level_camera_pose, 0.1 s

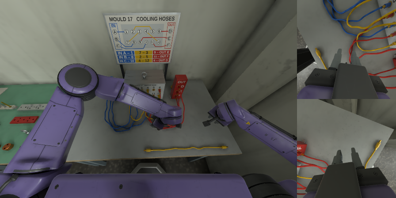R 387 535 270, 27 92 29, 59 8 -80, 31. L 32 554 255, -31 92 25, 50 -7 86, 31. Base. Head 0 52. Camera 1538, 0 79 62, 100 0 0
R597634317527592529559508420031 L508639314469592525550493586031 B500500500 E500500

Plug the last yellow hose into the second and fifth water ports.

R605643305535592519539504408031 L505646301463592515529496596031 E501499
